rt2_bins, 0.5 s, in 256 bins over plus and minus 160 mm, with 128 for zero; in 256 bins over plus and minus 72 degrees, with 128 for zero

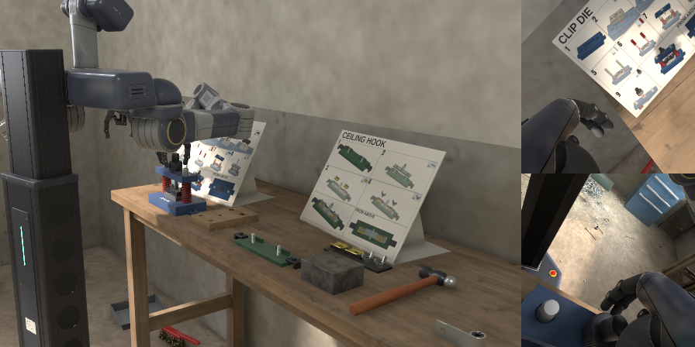R 411 111 149, 1 2 -100, -92 38 0, 48, tips 15 15 124, 23 79 126, 6 78 125, -10 40 66, -21 39 59. L 448 448 203, 0 0 -100, -91 42 0, 70, tips 15 -4 125, 24 -89 126, 7 -89 126, -10 -40 66, -22 -39 59. Base. Camera -814 -1274 526, 75 63 -22, 64 -77 0

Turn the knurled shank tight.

0 128 128 126 128 128 128 166 128 134 128 128 121 127 128 121 128 128 128 128 128 128 128 128 128 128 128 128 128 67 128 128 128 128 128 128 128 128 128 128 128 128 128 128 128 128 128 128
